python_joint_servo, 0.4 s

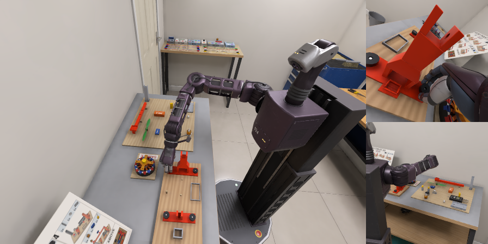R joints 93 32 -119 92 101 -25 -13, 518 -27 896, 0 0 -100, 41 91 0, 19, tips 12 23 104, 20 53 106, 5 55 105, -8 36 47, -18 35 43. Torso joints 684. Base. Camera 575 438 1614, -17 -73 -66, -98 19 4
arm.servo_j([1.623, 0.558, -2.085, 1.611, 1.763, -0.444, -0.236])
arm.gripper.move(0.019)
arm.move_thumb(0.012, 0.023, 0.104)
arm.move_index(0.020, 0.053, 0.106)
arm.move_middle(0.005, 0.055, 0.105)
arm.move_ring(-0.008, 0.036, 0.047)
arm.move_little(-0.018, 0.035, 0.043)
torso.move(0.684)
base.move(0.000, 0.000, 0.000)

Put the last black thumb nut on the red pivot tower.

arm.servo_j([1.625, 0.555, -2.097, 1.610, 1.766, -0.433, -0.236])
arm.gripper.move(0.018)
arm.move_thumb(0.012, 0.021, 0.104)
arm.move_index(0.020, 0.054, 0.106)
arm.move_middle(0.005, 0.056, 0.105)
arm.move_ring(-0.008, 0.035, 0.048)
torso.move(0.687)
